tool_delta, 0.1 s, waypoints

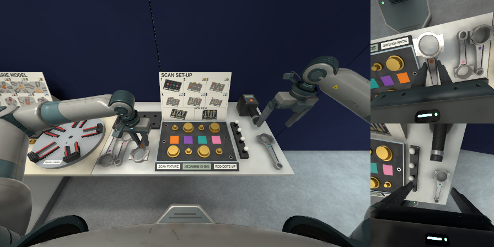R 418 448 372, 0 100 0, 100 0 0, 128. L -211 537 322, 0 100 0, -100 0 5, 32. Base. Head 0 50. Camera 602, 0 77 64, 100 0 0

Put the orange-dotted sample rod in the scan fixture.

R501501501500500500500 L463399485500501501468 B500500500 E499500
